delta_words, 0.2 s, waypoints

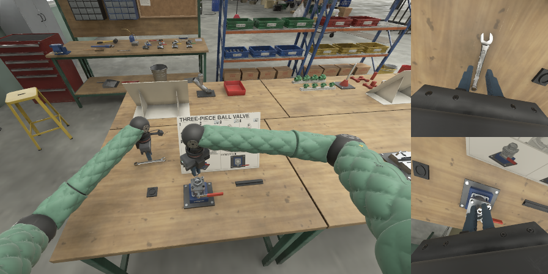R -40 613 446, 0 100 0, 80 0 60, 12. L -302 712 624, 0 100 0, 23 0 -97, 30. Base. Head 0 42. Camera 763, 0 68 74, 100 0 0

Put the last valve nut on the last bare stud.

R left 21 down 6 near 4 ccw 2 close 12 B500500500 E499495
